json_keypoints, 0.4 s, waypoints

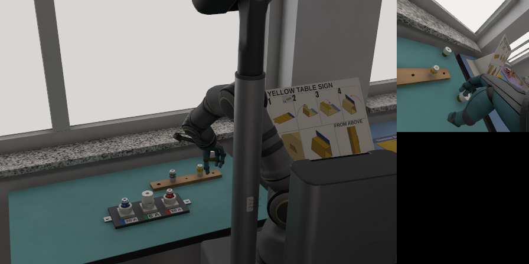R 472 66 99, 0 0 -100, 62 -78 -1, 46, tips 12 10 104, 20 69 105, 5 69 105. Base. Camera -775 436 792, 89 -23 -40, -25 -97 -1
{"arm": {"points": [473.0, 66.1, 219.1, 451.8, 92.5, 99.2, 493.0, 40.4, 98.9], "thumb": [12.2, 9.8, 104.4], "index": [19.7, 68.8, 105.2], "middle": [5.1, 68.8, 105.5]}, "base": [0.0, 0.0, 0.000]}

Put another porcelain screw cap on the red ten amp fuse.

{"arm": {"points": [486.3, -23.4, 202.0, 455.3, -9.4, 82.1, 516.6, -36.4, 81.8], "thumb": [12.1, 9.4, 104.5], "middle": [5.1, 68.6, 105.5]}, "base": [0.7, 0.5, 0.000]}
